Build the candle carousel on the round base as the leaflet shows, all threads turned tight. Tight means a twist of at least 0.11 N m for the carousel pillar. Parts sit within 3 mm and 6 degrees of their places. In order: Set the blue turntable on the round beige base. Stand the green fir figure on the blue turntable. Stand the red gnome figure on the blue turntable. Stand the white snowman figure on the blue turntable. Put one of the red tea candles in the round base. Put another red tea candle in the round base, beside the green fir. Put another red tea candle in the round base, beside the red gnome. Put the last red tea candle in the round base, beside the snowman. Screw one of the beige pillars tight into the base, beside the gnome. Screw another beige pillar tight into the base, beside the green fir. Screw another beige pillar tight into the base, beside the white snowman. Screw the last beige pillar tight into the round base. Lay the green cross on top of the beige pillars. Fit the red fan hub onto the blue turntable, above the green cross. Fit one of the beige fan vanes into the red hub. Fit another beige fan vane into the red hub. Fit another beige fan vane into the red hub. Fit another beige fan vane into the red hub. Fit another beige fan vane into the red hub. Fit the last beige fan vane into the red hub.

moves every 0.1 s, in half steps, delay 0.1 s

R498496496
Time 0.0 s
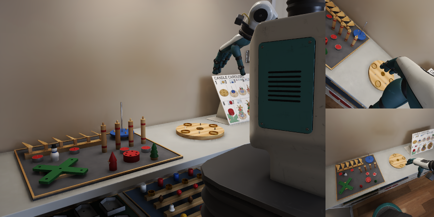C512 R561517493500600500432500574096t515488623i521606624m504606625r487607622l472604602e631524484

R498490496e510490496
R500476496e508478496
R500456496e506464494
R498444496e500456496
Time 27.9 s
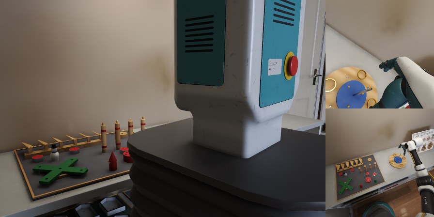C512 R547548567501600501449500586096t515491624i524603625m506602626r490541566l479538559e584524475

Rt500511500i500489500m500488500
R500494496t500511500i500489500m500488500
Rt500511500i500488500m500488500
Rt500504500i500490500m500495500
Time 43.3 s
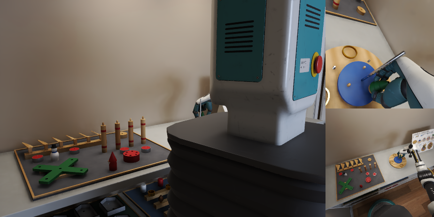C512 R551581574496600503404495527019t515529624i524562625m506563625r490543557l478541552e590530490

hold
R500502496
R500508496t500505499m500497499
Rt500502500i500499500m500499500
Rt500499500i500501500m500501500
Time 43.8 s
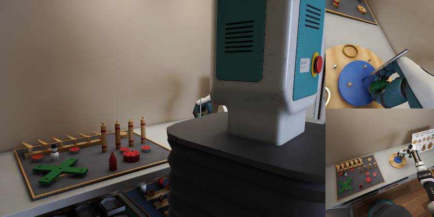C512 R551583574496600503404495527019t515529624i524562625m506563625r490543557l478541552e589530490

Rt500497500i500504500m500503500
Rt500495500i500505500m500505500
Rt500490500i500511500m500510500r500500502l500499502
Rt501493500m500508500r500497504l501497503
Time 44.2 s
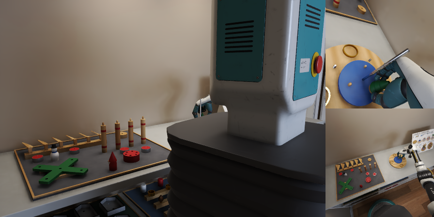C512 R551583574496600503404495527027t514525625i524566625m506568625r490543557l478541552e589530490

Rr500499504l501497504
Rl501498503
Rr500500502
Rr500500502l500500502
Rr500500502
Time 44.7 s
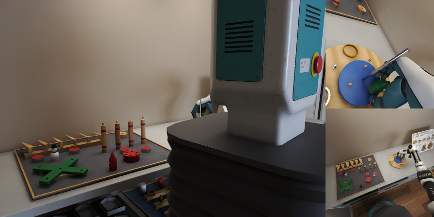C512 R550583574496600503404495527041t515519625i524574625m506574625r490541563l479538557e589530490

Rt500501500r500500502
Rl500501501
Rr500499501
Rr500499501l500501501
R500484496r500499501
R500462496
R502442496
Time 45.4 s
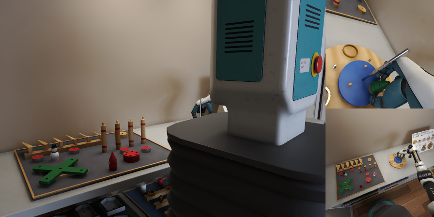C512 R550583574496600503404495527040t515519625i524574625m506574625r490540565l478539559e589530490

R502434496
R500430496t500499500i500501500m500501500
R500420496
R500410496
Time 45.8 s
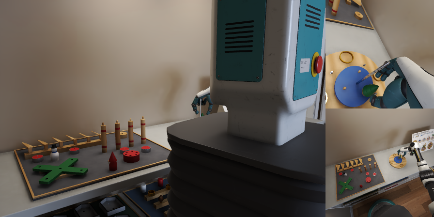C512 R551571574496600504404496527040t515519625i524574625m506575625r490540566l478539559e593528490

R500402496
R500404496
R500418496
R500446496
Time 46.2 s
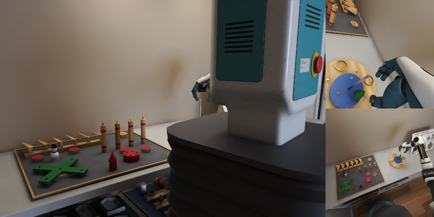C512 R551553574496600504404496527041t515519625i524575625m506575625r490540566l478539559e595523493

R500474496
R500490496
hold
hold
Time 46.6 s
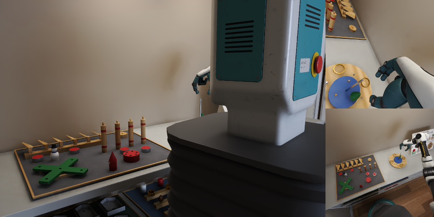C512 R551547574496600503404496527042t515519625i524575625m506575625r490540566l478539559e595521494

B500500501
B499505509
B496514525
B493523542
B490530555
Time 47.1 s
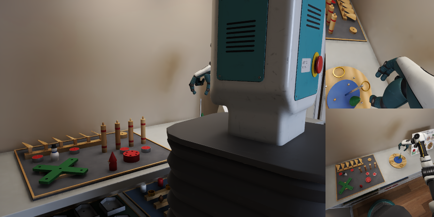C512 R544547572496600503403495524042t515519625i524575625m506575625r490540566l478539559e590521493

B488535563
B488536566
B489535565
B490530555
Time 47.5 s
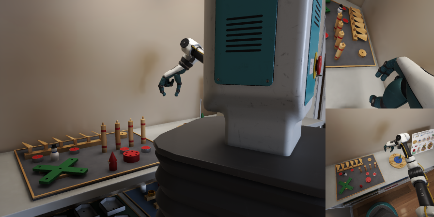C512 R504546554496600503400496506042t515519625i524575625m506575625r490540566l478539559e565521485

B492523542
B496513526
hold
hold
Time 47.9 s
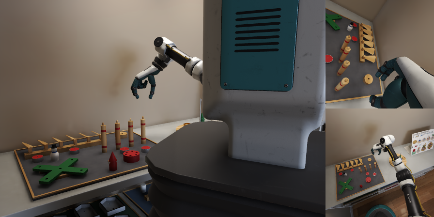C512 R478546537496600502400496493042t515519625i524575625m506575625r490540566l478539559e547521477

hold
hold
hold
hold
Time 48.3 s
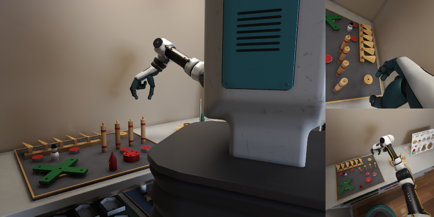C512 R478547538495600502400495493042t515519625i524575625m506575625r490540566l478539559e546521477

hold
hold
hold
hold
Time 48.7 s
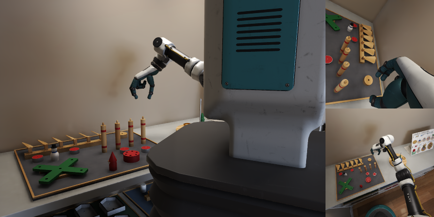C512 R478547537495600502400496493042t515519625i524575625m506575625r490540566l478539559e546521477

hold
R494506464504494500500
R487518431508488502500
R479528401512484501500
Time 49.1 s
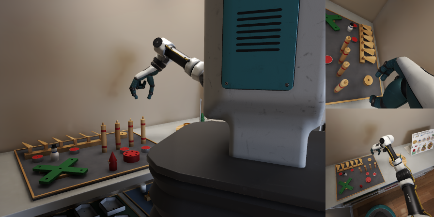C512 R477547536495600503400496492042t515519625i524575625m506575625r490540566l478539559e548522477

R476530387512480503500
R474534381512478503500
R474536379512478503500
R472536381512480503500
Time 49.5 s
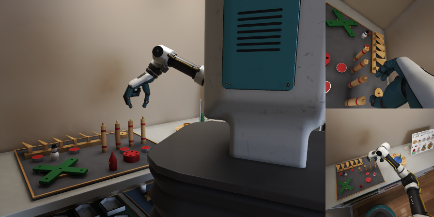C512 R473554516493599511402495479042t515519625i524575625m506575625r490540566l478539559e561529473

R472534383510480504500
R472534383512478503500
R474534383512478501500
R474534383512478501500
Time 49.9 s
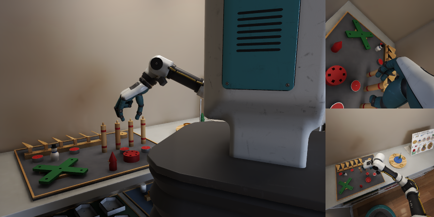C512 R467561493489598518407496465042t515519625i524575625m506575625r490540566l478539559e563541464

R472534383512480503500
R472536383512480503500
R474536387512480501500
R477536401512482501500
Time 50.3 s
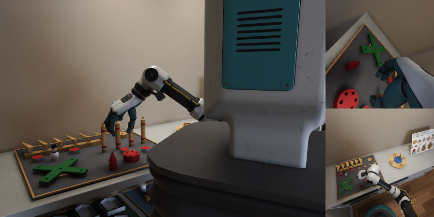C512 R463568473484596524412497453042t515519625i524575625m506575625r490540566l478539559e554558444

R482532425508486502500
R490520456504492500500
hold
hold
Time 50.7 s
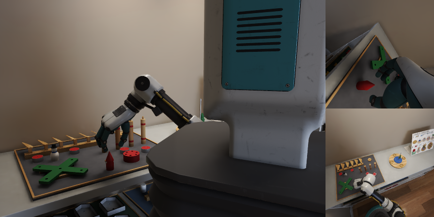C512 R458575455480594528418500443042t515519625i524575625m506575625r490540566l478539559e545566422

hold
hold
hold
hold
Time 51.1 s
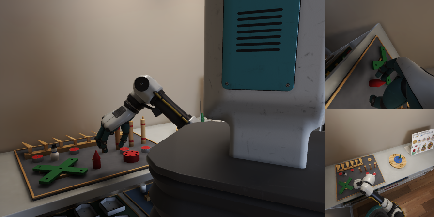C512 R458575455481594528418500443042t515519625i524575625m506575625r490540566l478539559e544566421

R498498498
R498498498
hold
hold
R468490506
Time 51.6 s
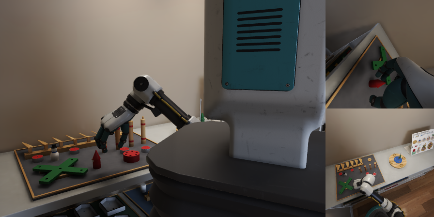C512 R458576455481594528418500443042t515519625i524575625m506575625r490540566l478539559e544566421

R439486513
R425494518
R433504515
R458506510
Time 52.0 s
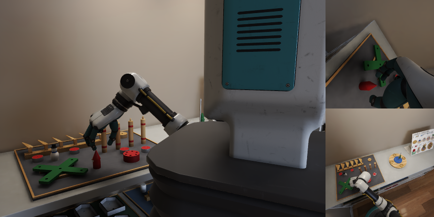C512 R447575458481594528418500443042t515519625i524575625m506575625r490540566l478539559e534564421

R484500503
hold
hold
hold
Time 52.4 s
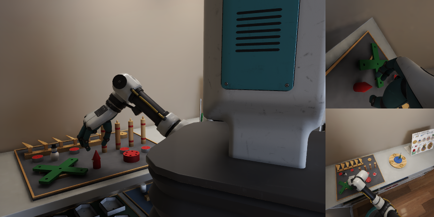C512 R443575459481594528418500443042t515519625i524575625m506575625r490540566l478539559e529563421

hold
R502498498
hold
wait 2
R500522498
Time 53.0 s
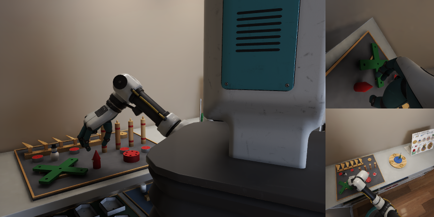C512 R444576459481594528418500443042t515519625i524575625m506575625r490540566l478539559e529563421

R500550500
R502566498
R502556498502502502500t500502500
R502538498t500506499i500498500m500497499r500500499
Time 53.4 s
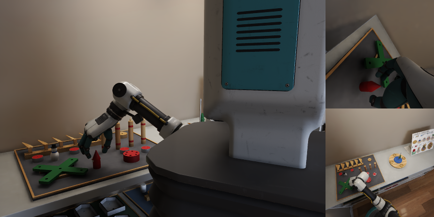C512 R443582459481594528418500443042t515519625i524575625m506575625r490540566l478539559e531564420

R500516498t500501500i500499500m501500500r500500501
R500504498t500504500i500498500m500498500r500501500
Rt500499500r500500501
Rt500499500
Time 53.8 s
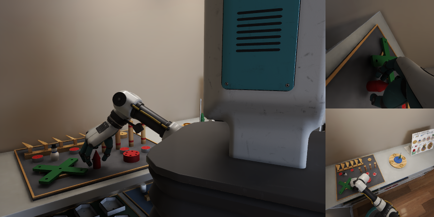C512 R444589459480594529417500444037t515522624i524574625m506574625r490540566l478539559e533565418

Rt500504500i500495500m500495500
Rt500504500
Rt500504500i500495500m500495500
Rt500504500i500495500m500495500
